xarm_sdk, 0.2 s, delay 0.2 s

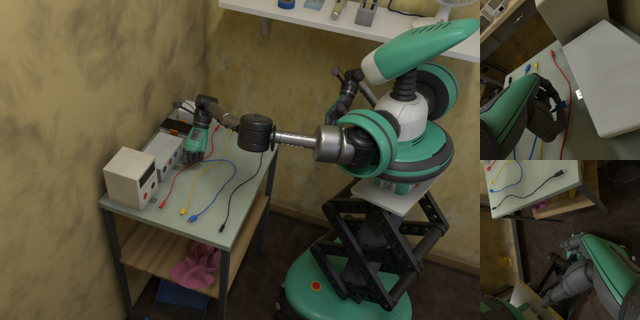R 259 -43 924, -72 64 -24, 55 32 -77, 96, tips 15 -12 123, 21 106 124, 4 106 125, -13 107 122, -28 104 102. L 567 415 828, 6 4 -100, 49 -87 0, 2, tips 18 -34 106, 18 -58 108, 7 -45 64, -10 -41 58, -22 -41 52. Base. Camera -314 1150 1901, 48 -55 -68, -71 -70 6
right.set_servo_cartesian([258.6, -42.6, 923.6, -107.5, -35.8, 58.8])
right.set_gripper_position(850)
right.move_thumb(15.0, -12.0, 123.1)
right.move_index(21.1, 105.7, 124.2)
right.move_middle(4.0, 106.4, 125.3)
right.move_ring(-12.5, 106.7, 121.6)
right.move_little(-28.1, 104.4, 102.2)
left.set_servo_cartesian([567.1, 415.0, 828.2, -179.8, -3.9, 29.6])
left.set_gripper_position(20)
left.move_thumb(17.6, -34.1, 106.1)
left.move_index(18.4, -58.2, 108.0)
left.move_middle(6.6, -44.6, 64.1)
left.move_ring(-10.3, -41.4, 57.5)
left.move_little(-21.7, -41.2, 52.2)
base.move(0.0, 0.0, 0.0)

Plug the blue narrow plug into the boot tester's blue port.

right.set_servo_cartesian([258.5, -42.7, 923.4, -107.5, -35.8, 58.8])
left.set_servo_cartesian([564.0, 418.6, 836.1, -179.5, -3.5, 24.4])
left.set_gripper_position(0)
left.move_thumb(18.3, -36.9, 104.8)
left.move_index(19.0, -54.6, 106.4)
left.move_middle(6.6, -44.7, 64.1)
left.move_ring(-10.5, -41.6, 57.4)
left.move_little(-21.0, -40.4, 52.6)
